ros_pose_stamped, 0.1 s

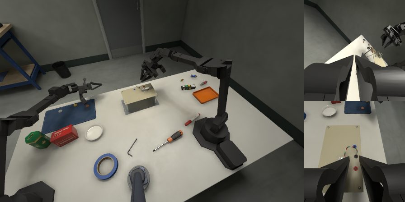R 493 -194 169, 0 60 -80, 100 3 3, 18. L 608 79 115, 12 -96 -24, -72 -25 65, 3. Camera -88 -29 664, 60 -24 -77, -37 -93 0
right_pose: {position: {x: 0.4927, y: -0.1941, z: 0.1691}, orientation: {x: -0.656, y: -0.686, z: -0.227, w: 0.216}}
right_gripper: {position: 0.0181}
left_pose: {position: {x: 0.6078, y: 0.0788, z: 0.1152}, orientation: {x: 0.737, y: -0.277, z: 0.284, w: 0.547}}
left_gripper: {position: 0.0033}

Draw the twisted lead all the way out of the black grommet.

right_pose: {position: {x: 0.4941, y: -0.1917, z: 0.1640}, orientation: {x: -0.656, y: -0.686, z: -0.230, w: 0.214}}
left_pose: {position: {x: 0.6076, y: 0.0789, z: 0.1151}, orientation: {x: 0.737, y: -0.277, z: 0.285, w: 0.547}}
